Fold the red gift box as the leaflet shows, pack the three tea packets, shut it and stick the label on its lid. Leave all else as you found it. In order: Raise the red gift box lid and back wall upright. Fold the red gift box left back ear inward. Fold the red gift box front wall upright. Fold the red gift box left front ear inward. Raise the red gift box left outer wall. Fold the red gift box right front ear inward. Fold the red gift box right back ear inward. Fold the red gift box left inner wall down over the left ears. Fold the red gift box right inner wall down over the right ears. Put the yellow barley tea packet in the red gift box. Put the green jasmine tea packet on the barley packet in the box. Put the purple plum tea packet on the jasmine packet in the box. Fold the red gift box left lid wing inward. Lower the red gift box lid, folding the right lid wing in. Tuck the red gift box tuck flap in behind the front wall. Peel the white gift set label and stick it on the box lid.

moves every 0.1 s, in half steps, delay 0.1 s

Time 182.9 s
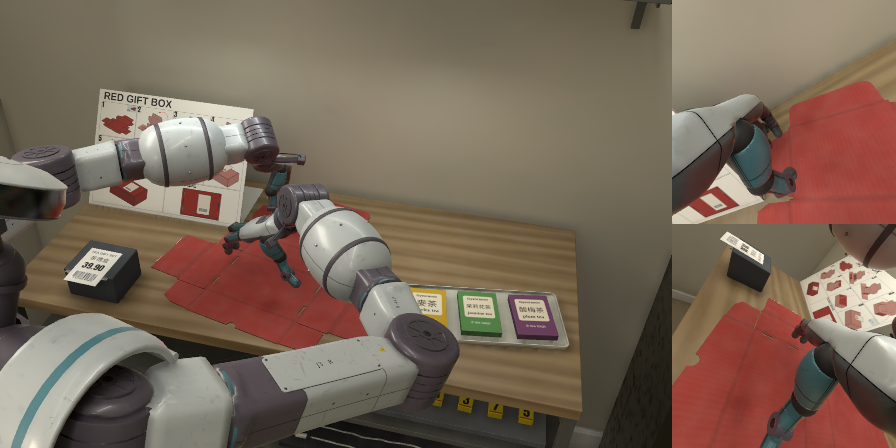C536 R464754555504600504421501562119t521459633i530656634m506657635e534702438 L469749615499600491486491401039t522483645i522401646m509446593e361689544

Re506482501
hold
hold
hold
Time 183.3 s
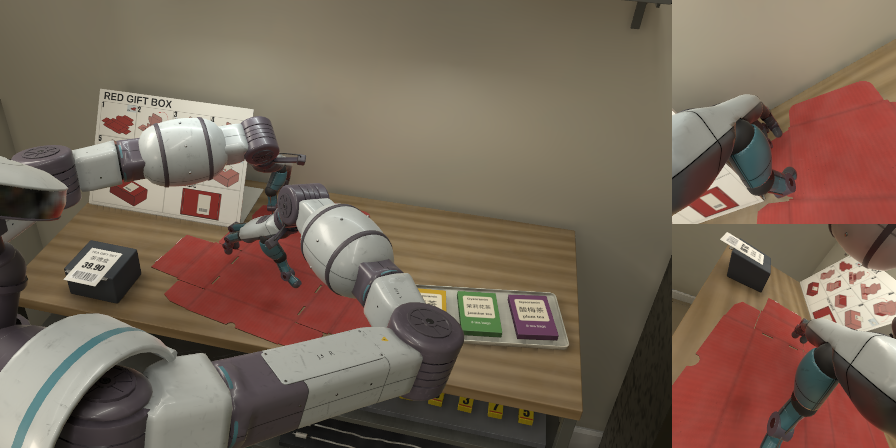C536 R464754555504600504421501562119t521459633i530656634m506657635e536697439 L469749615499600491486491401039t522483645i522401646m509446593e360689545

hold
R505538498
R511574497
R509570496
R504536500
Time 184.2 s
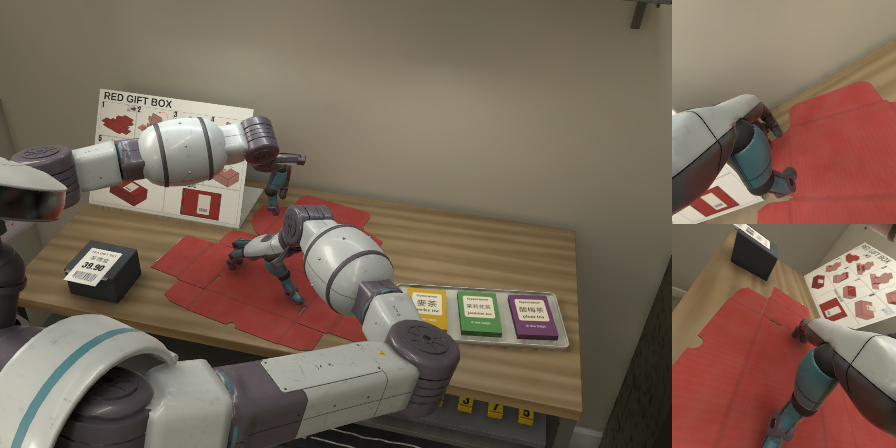C536 R466765554503600505421499562119t520459632i530656634m505658634e535704437 L469749615499600491485491401039t522483645i522401646m509446593e361689544

R500510496
R499508477496502498500t501501501m500498502
R497508455496504498500t502501501e519492469
R500508443m502496503e524492461
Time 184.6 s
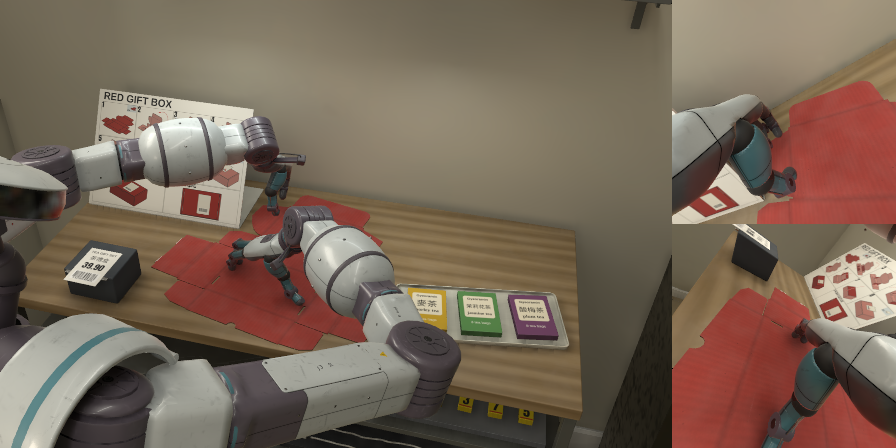C536 R466765553502600505421499562119t520459632i530656634m504659634e535704435 L469750615499600491486491401039t522483645i522401646m509446593e360689544

R500508443498504499500e522496460
R498508453t502501501m502495503
R499508465496502498500
R499508481m502495503
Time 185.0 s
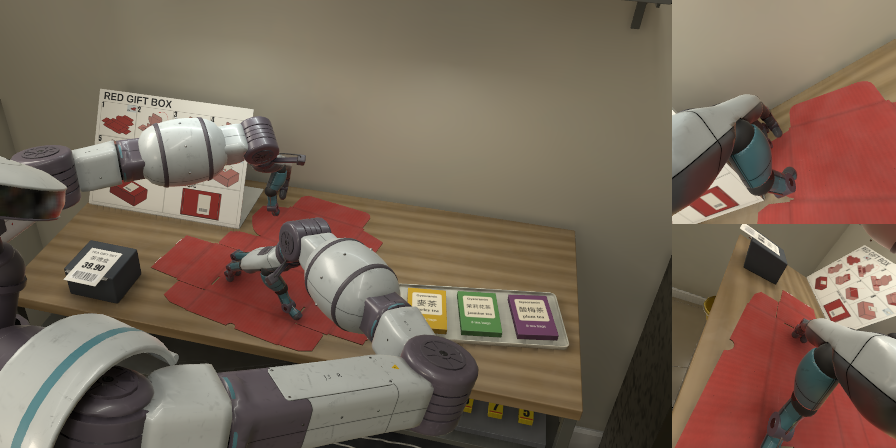C536 R465765542503600505423499564119t521459633i530656634m505659635e540702427 L469749615499600491485491401039t522483645i522401646m509446593e361689544

R500508491t502501501
Rm502494503
Rm502493503
R498508492
R497508473496502498500m502493503
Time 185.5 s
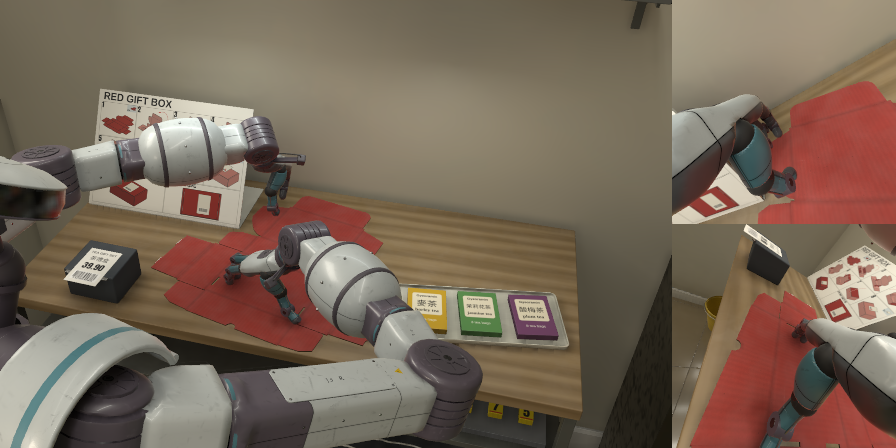C536 R465765540503600505424499565119t521459633i530656634m505659635e541702425 L469749615499600491486491401039t522483645i522401646m509446593e361689544

R497510452496504498500
R498510442t502500500
R495510443496502498500
R496510457496502498500m502494503
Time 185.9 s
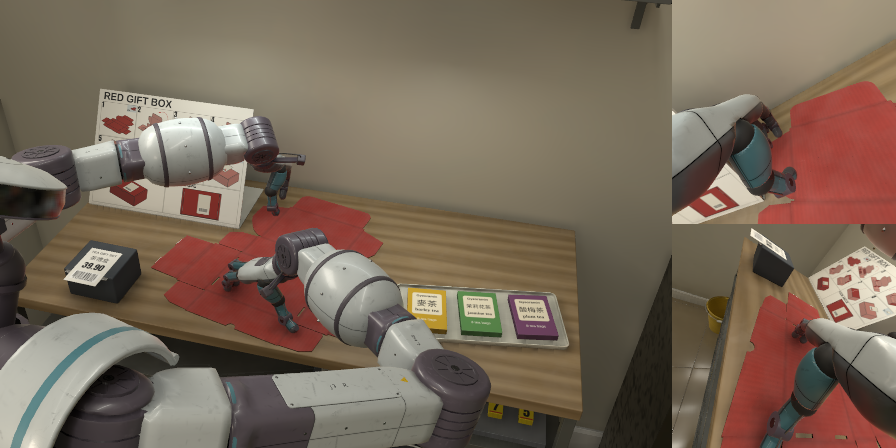C536 R464765532503600505425499566119t522460633i530656634m506657635e544702419 L469749615499600491486491401039t522483645i522401646m509446593e361689544

R498510474496502498500
R501510487
hold
hold
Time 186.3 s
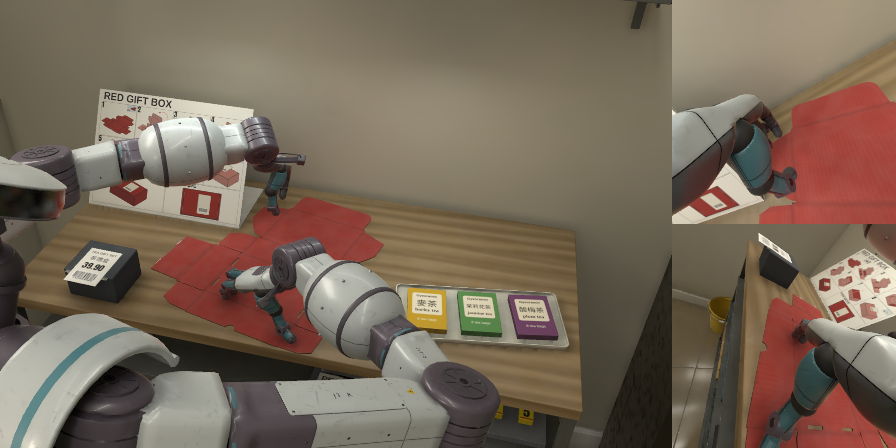C536 R464765526503600506426498568119t522459633i530656634m507656635e546702414 L469749615499600491486491401039t522483645i522401646m509446593e361689544

R497508473496502498500e506492489
R493508450t501501500m501495502
R494508440496504498500
R494508444m500496502
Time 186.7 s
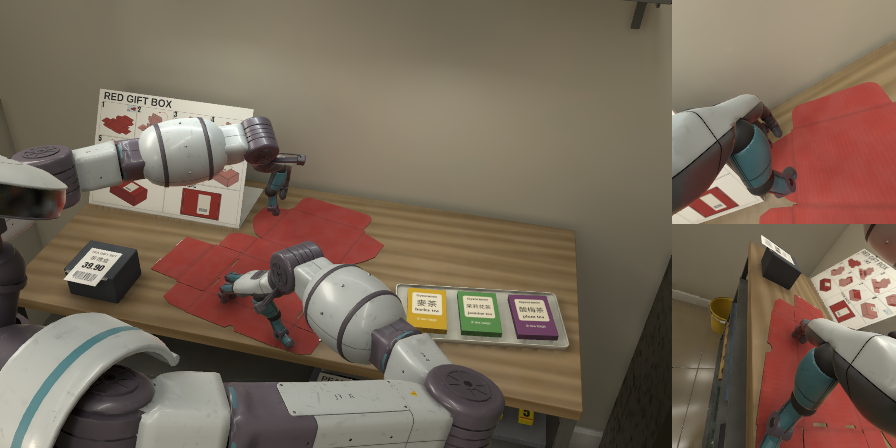C536 R463765522503600506427498568119t522460633i530656634m507656635e547701410 L469750615499600491486491401039t522483645i522401646m509446593e361689544

R497508464496502498500
R498508483t500499499m501497502
Rm501497503
hold
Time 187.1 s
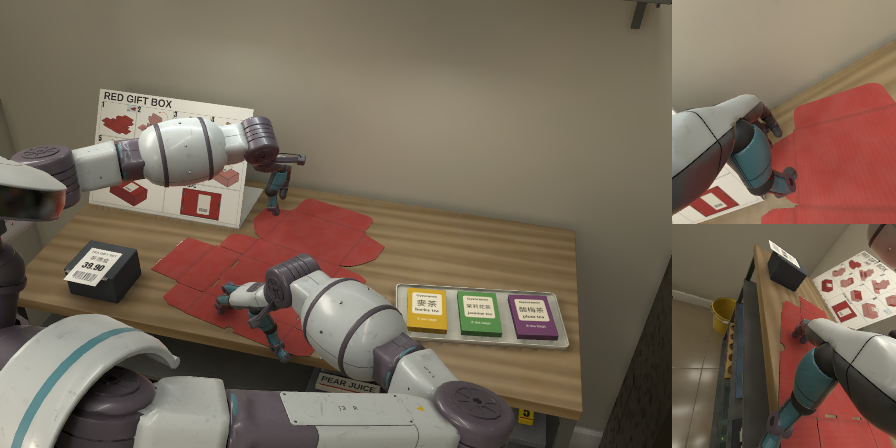C536 R463765514503600506429498570119t522461634i530656634m505656635e549702404 L469749615499600491485491401039t522483645i522401646m509446593e361689544

Rm502496503
Rt500499499
R499502497
R501482503495498497500m503496502
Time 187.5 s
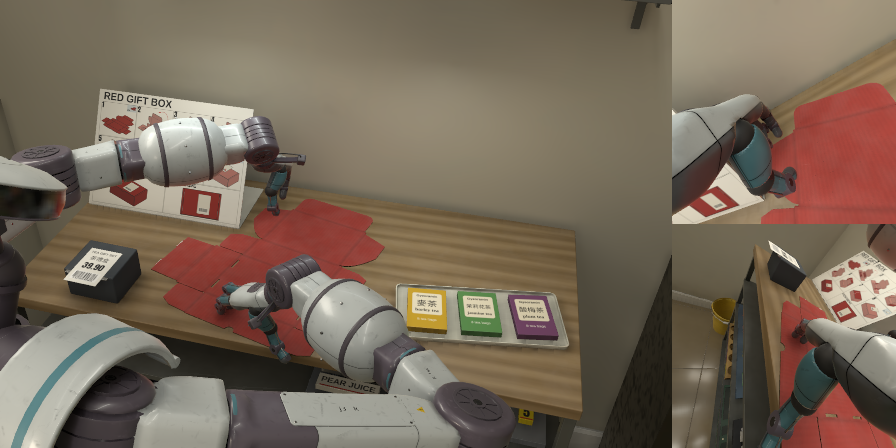C536 R463765514502600506429497570119t522461633i530656634m505657635e549702404 L469749615499600491486491401039t522483645i522401646m509446593e361689544

R505460512495494497500
R514458544496482498500m500501499
R524472573498472499500m499503498e486480567
R529480589498466499500m498503498e479486580
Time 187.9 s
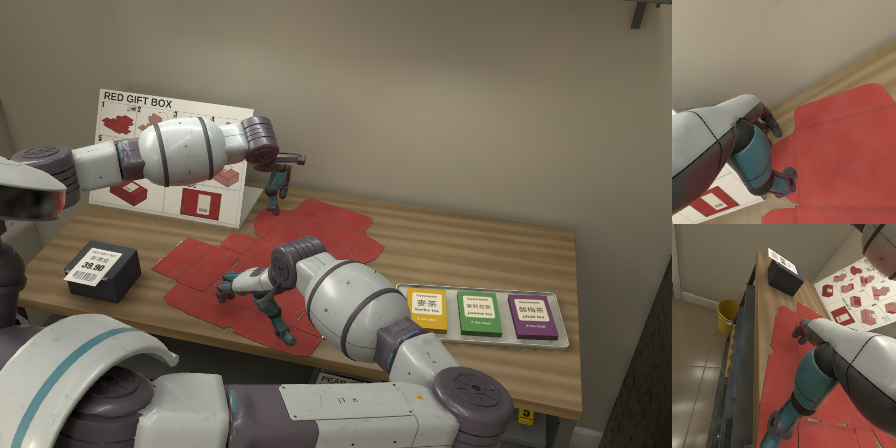C536 R464759518503600504425499566119t521460633i530656634m508653637e548699408 L469749615499600491486491401039t522483645i522401646m509446593e361689544

R529482589500468500500m499502499e474494577
R519488561500478500500e479498555
R510492531500488500500
hold
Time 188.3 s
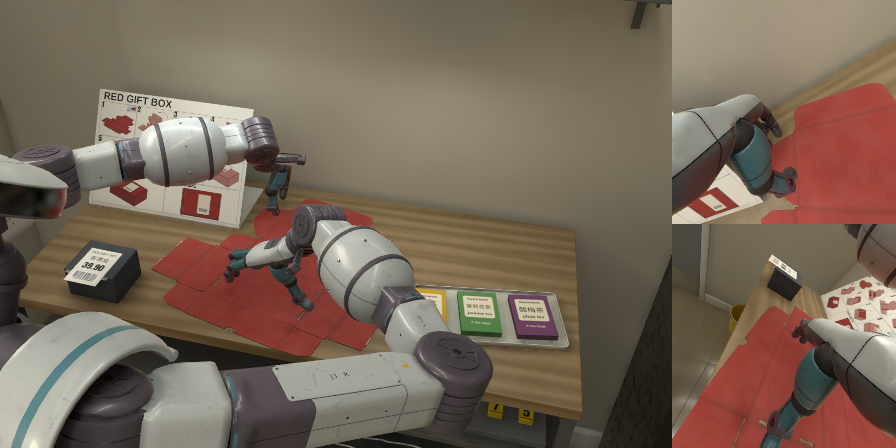C536 R470755536502600504412500547119t521460633i530656634m506657635e544697423 L469750616499600491486491401039t522483645i522401646m509446593e360689544

R502498501
hold
hold
hold
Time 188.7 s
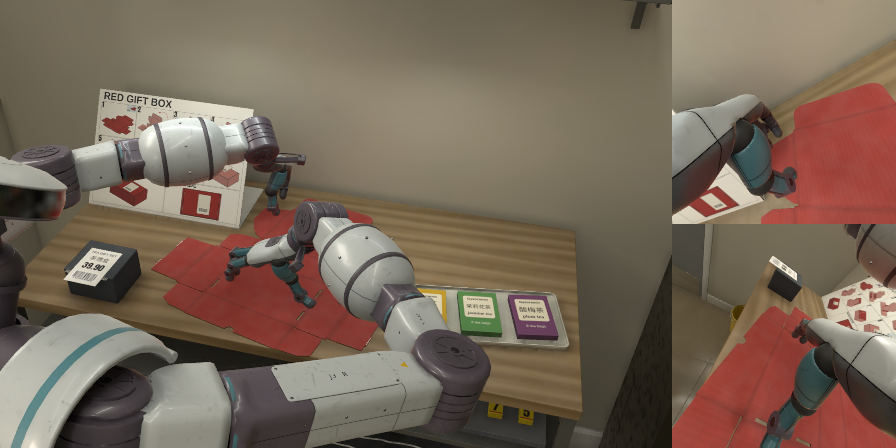C536 R470755536502600504411500546119t521460633i530656634m506657635e543697424 L469749615499600491485491401039t522483645i522401646m509446593e361689544

Rt500501502i500497504m500499501
Rt503508509i500492510m500493507
Rt500518515i500483515m500484514
Rt500520514i500477515m500481515
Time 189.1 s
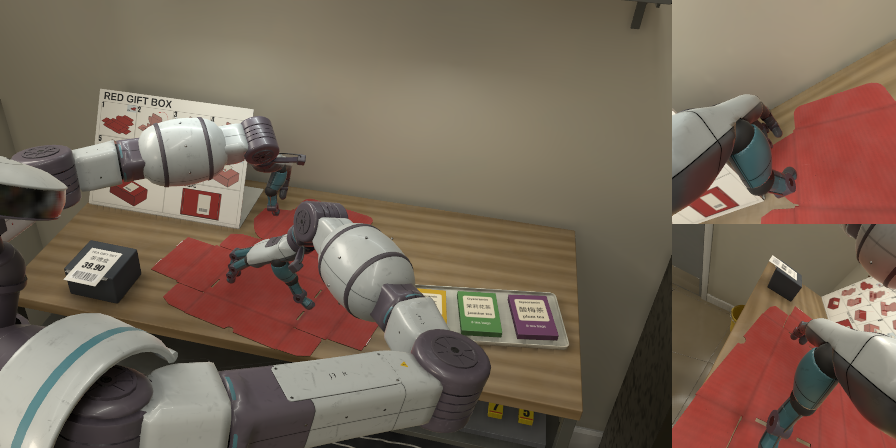C536 R470755536502600504411500546119t523465639i530652641m506652640e543697424 L469749615499600491486491401039t522483645i522401646m509446593e361689544

Rt500517509i500481510m500487509
Rm500488506
Rt499505502
hold
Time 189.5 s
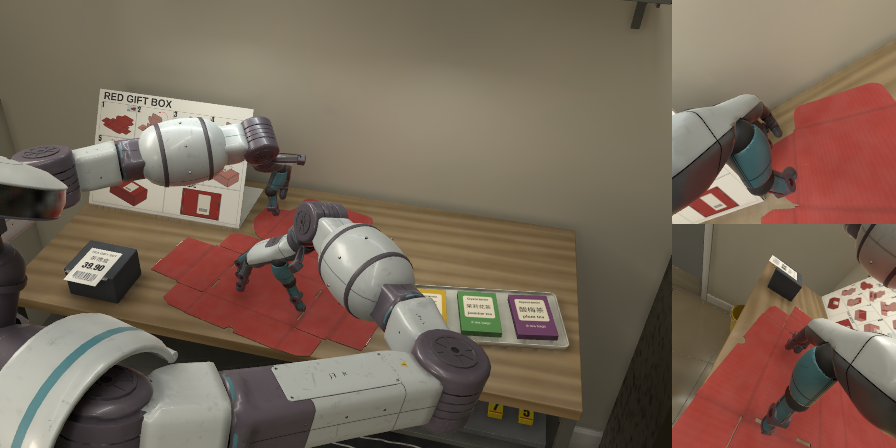C536 R470755536502600504411500546119t523485651i530630653m506633653e543697424 L469750615499600491486491401039t522483645i522401646m509446593e361689544

hold
hold
R499502497t500503501i500494501m500497500 L500516512t501498495i501503495
R501502494t500506501i500491501m500493500 L501530523500498500500t501495492i501505492
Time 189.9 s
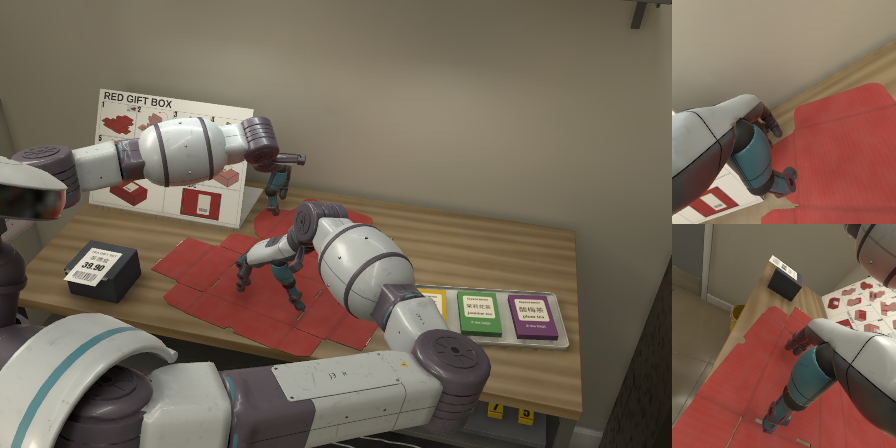C536 R470755536502600504411500546119t521487652i530629654m506630654e543697424 L469750616499600491485491401039t522483645i522401646m509446593e361689544

R501502494t500509501i500489500m500490500 L502536529t501496492i501504492
R501500494t500510500i500490500m500490500 L502532529t501496493i501504494
R499500493t500510500i500495500m500490500 L501534528t501496495i501503496
R499500493t500504500i500495500m500495500 L502534526t500498501i500502500m500500499
